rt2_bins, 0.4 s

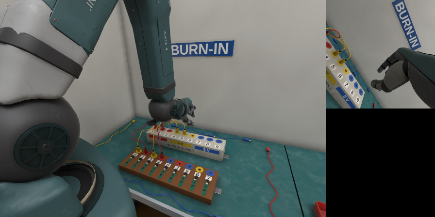R 538 93 213, 55 -11 -83, 78 43 46, 14, tips 15 26 124, 15 67 125, 6 44 74. Base. Camera 62 -236 508, 64 66 -39, 70 -71 -6

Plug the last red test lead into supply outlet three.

0 167 94 117 169 139 90 218 128 128 128 128 128 128 128 128 128 128 128 128
